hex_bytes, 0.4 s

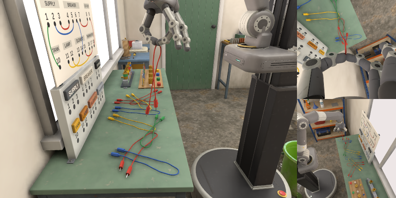R 26 105 675, -11 97 -24, 81 -5 -58, 0, tips 0 -12 158, 30 95 176, 0 7 161, -30 95 176. Camera 479, -2 41 91, 100 4 0

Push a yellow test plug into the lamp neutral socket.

800800800800800800FFF8007DB81980080080080084A83380080C800
